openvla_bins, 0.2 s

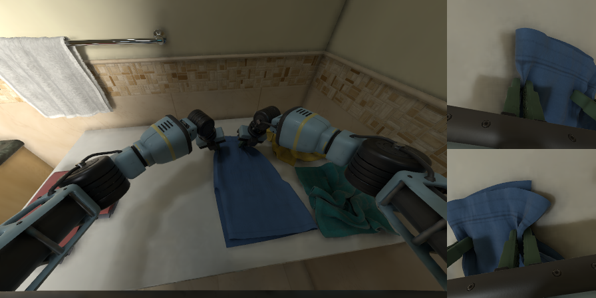R 87 -17 692, -31 43 85, 95 11 29, 8. L -31 -5 683, 21 39 89, 95 -28 -10, 7. Base. Head 0 46. Camera 1284, 0 -70 -72

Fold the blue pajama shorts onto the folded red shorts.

128 127 126 128 128 128 18 128 127 126 129 128 128 17 128 128 128 128 128
